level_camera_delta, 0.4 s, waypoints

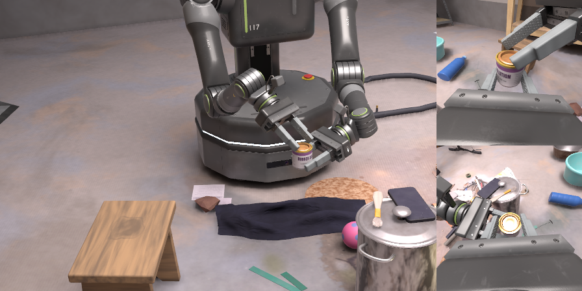R 166 726 1435, 59 58 -56, -69 0 -72, 48. L 168 785 1433, -84 26 -47, -49 0 87, 49. Camera 1121, -3 45 89, 100 7 0

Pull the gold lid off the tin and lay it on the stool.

R500502501501500501500 L501500500500500500490
